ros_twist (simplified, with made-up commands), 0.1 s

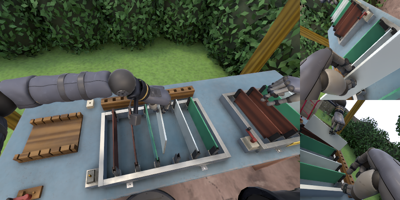R 385 -499 276, 18 46 -87, 32 81 50, 10, tips 15 29 125, 15 65 125, 6 43 74, -10 41 66, -21 39 60. L 427 -90 236, 20 -7 -98, -4 100 -8, 0, tips 14 -39 124, 25 -52 125, 6 -55 125, -10 -43 56, -22 -42 51. Base. Camera 127 -11 660, 64 -9 -76, -13 -99 0

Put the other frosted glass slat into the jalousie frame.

right_twist: {linear: {x: 0.000, y: 0.000, z: 0.000}, angular: {x: 0.00, y: 0.00, z: 0.00}}
right_gripper: {position: 0.010}
right_thumb: {thumb_x: 0.000, thumb_y: 0.000, thumb_z: 0.000}
right_index: {index_x: 0.000, index_y: 0.000, index_z: 0.000}
right_middle: {middle_x: 0.000, middle_y: 0.000, middle_z: 0.000}
right_ring: {ring_x: 0.000, ring_y: 0.000, ring_z: 0.000}
right_little: {little_x: 0.000, little_y: 0.000, little_z: 0.000}
left_twist: {linear: {x: -0.011, y: -0.130, z: -0.068}, angular: {x: 0.00, y: 0.00, z: 0.00}}
left_gripper: {position: 0.000}
left_thumb: {thumb_x: 0.000, thumb_y: 0.000, thumb_z: 0.000}
left_index: {index_x: 0.000, index_y: 0.000, index_z: 0.000}
left_middle: {middle_x: 0.000, middle_y: 0.000, middle_z: 0.000}
left_ring: {ring_x: 0.000, ring_y: 0.000, ring_z: 0.000}
left_little: {little_x: 0.000, little_y: 0.000, little_z: 0.000}
cmd_vel: {linear: {x: 0.000, y: 0.000}, angular: {z: 0.00}}
